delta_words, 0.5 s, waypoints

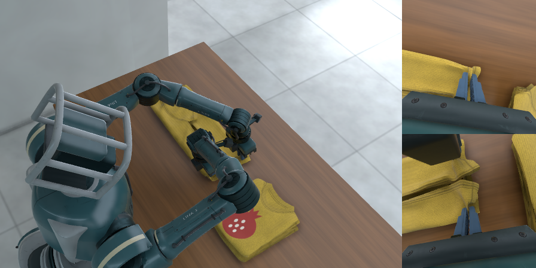R 82 1298 890, 22 96 14, 53 0 -85, 4. L 191 1298 963, 15 98 10, 54 0 -84, 7. Base. Camera 2132, 3 78 63, 100 -4 0

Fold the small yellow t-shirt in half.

R left 12 up 49 away 18 tipaway 0 open 2 L left 11 up 51 away 18 tipaway 0 close 1 B500500500
